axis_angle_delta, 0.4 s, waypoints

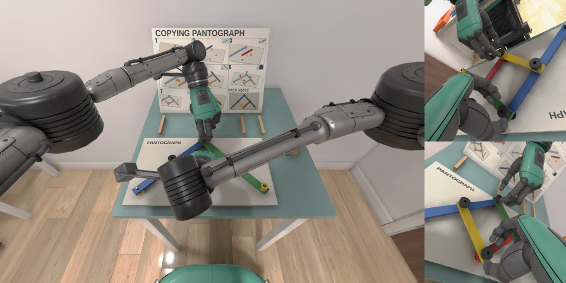R 355 32 75, -1 0 -100, 99 -16 -1, 33, tips 15 23 124, 23 71 125, 7 71 125, -10 40 66, -22 39 59. L 526 33 76, 0 0 -100, 94 35 0, 34, tips 17 -23 124, 24 -72 125, 7 -72 125, -10 -41 59, -22 -40 54. Base. Head 0 40. Camera 156 0 472, 64 0 -77, 0 -100 0

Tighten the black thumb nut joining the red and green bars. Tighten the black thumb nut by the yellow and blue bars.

right position: 1.4 -1.3 1.2; rotation: 0.00 0.00 1.00 36.2; gripper: 3.3; thumb: 0.0 0.0 0.0; index: 0.0 0.0 0.0; middle: 0.0 0.0 0.0; ring: 0.0 0.0 0.0; little: 0.0 0.0 0.0
left position: -2.1 2.1 1.1; rotation: 0.00 0.00 1.00 37.6; gripper: 3.4; thumb: -0.2 0.1 0.0; index: 0.0 0.0 0.0; middle: 0.0 0.0 0.0; ring: 0.0 0.1 0.6; little: 0.0 0.1 0.6
base: 0.0 0.0 0.0
